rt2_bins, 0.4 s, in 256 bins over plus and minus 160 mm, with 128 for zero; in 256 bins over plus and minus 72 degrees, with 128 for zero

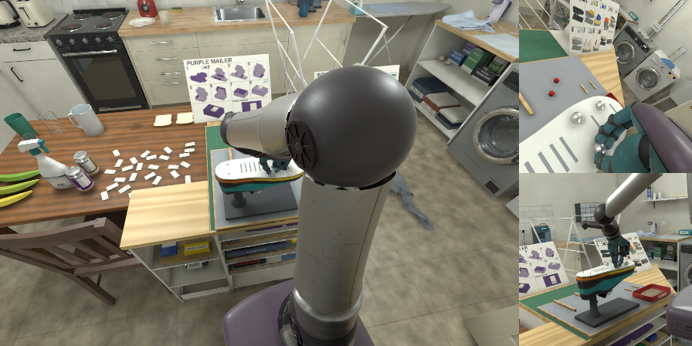R 463 -60 230, 0 0 -100, 21 -98 0, 9, tips 14 34 124, 24 58 125, 6 58 125, -10 42 56, -22 42 51. Base. Camera 15 130 770, 62 -21 -76, -31 -95 0

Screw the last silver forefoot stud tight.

0 129 128 127 128 127 47 255 129 128 128 128 128 128 128 128 128 128 129 127 128 128 128 128 128 128
